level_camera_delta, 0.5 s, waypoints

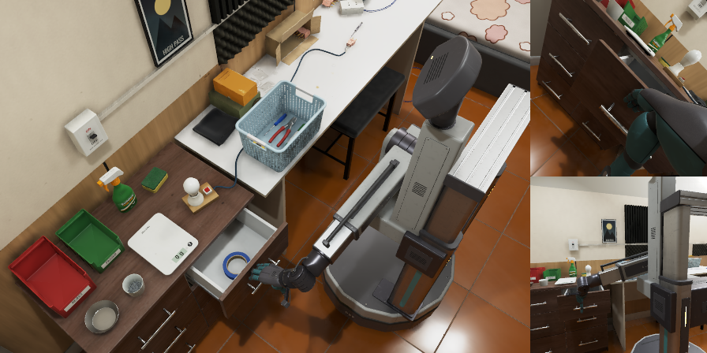R -69 1669 664, -7 100 6, -88 -9 47, 93, tips 15 -26 115, 21 118 110, 4 117 114, -11 115 112, -29 114 89. Camera 2332, -4 82 57, 100 5 0

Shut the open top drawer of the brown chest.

R427519558517500523500t500499500i500499501m500505498r497512494l500501499
